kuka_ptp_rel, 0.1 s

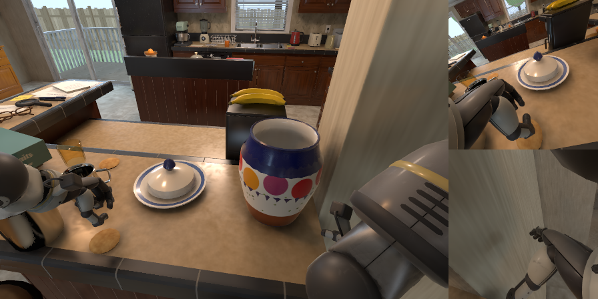R joints 114 19 -144 142 -125 106 58, 413 -199 1174, 82 -4 -58, -5 -100 0, 81, tips 12 -31 89, 17 110 90, 3 111 91, -11 111 88, -26 105 70. L joints 79 93 -88 138 58 -53 77, 399 286 1172, 3 -35 -93, -96 -26 7, 9, tips 14 -22 91, 15 -51 92, 5 -36 62, -8 -34 56, -18 -33 50. Torso joints 402. Camera 127 13 1526, 83 12 -55, 15 -99 0

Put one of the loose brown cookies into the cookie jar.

R: PTP_REL {A1 -0.01, A2 -0.02, A3 0.02, A4 0.05, A5 0.03, A6 0.06, A7 0.06}
L: PTP_REL {A1 0.00, A2 0.07, A3 0.00, A4 0.06, A5 -0.01, A6 0.02, A7 0.00}
L: GRIP(3.6)
L: SET_thumb({thumb_x 0.0, thumb_y -1.4, thumb_z 0.0})
L: SET_index({index_x 0.2, index_y 1.5, index_z 0.1})
